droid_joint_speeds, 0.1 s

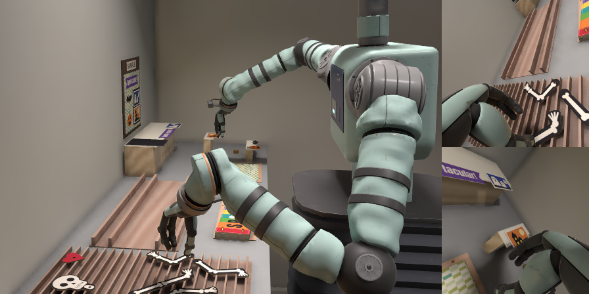R joints 39 97 -63 85 77 -63 109, 407 -665 115, 0 1 -100, 32 -95 -1, 37, tips 13 14 105, 20 64 105, 5 64 105. L joints 9 35 -4 123 76 -96 19, 407 236 85, 1 0 -100, -79 62 -1, 32, tips 13 -17 104, 20 -62 105, 6 -62 105. Torso joints 281. Base. Camera 260 1084 505, 8 -97 -25, -100 -9 2

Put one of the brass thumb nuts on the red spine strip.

[0.10, -0.23, 0.03, -0.59, 0.21, -0.18, -0.07, 0.53, 0.000, 0.000, 0.000, 0.000, 0.000, 0.000, 0.000, 0.000, 0.000, 0.00, 0.00, 0.00, 0.00, 0.00, 0.00, 0.00, 0.60, 0.000, 0.000, 0.000, 0.000, 0.000, 0.000, 0.000, 0.000, 0.000, 0.000, 0.000, 0.000, 0.00]
